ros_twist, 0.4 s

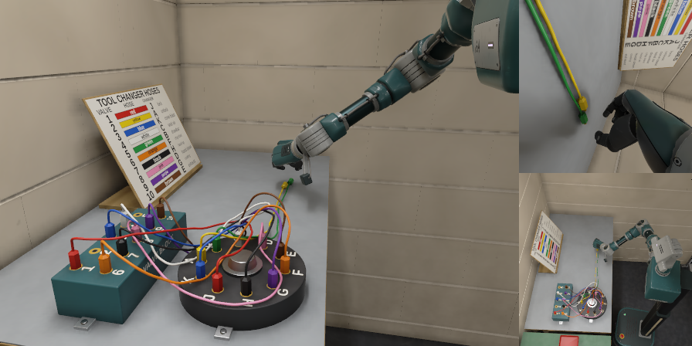R 482 -478 56, -1 -82 -58, 100 4 -7, 18, tips 15 24 124, 15 70 125, 6 43 74, -10 40 66, -22 39 59. Base. Camera 223 578 404, 31 -90 -32, -95 -32 1

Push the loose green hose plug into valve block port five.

twist: {linear: {x: -0.002, y: 0.001, z: -0.080}, angular: {x: 0.01, y: 0.00, z: -0.01}}
gripper: {position: 0.018}
thumb: {thumb_x: 0.000, thumb_y: 0.000, thumb_z: 0.000}
index: {index_x: 0.000, index_y: 0.000, index_z: 0.000}
middle: {middle_x: 0.000, middle_y: 0.000, middle_z: 0.000}
ring: {ring_x: 0.000, ring_y: 0.000, ring_z: 0.000}
little: {little_x: 0.000, little_y: 0.000, little_z: 0.000}
cmd_vel: {linear: {x: 0.000, y: 0.000}, angular: {z: 0.000}}
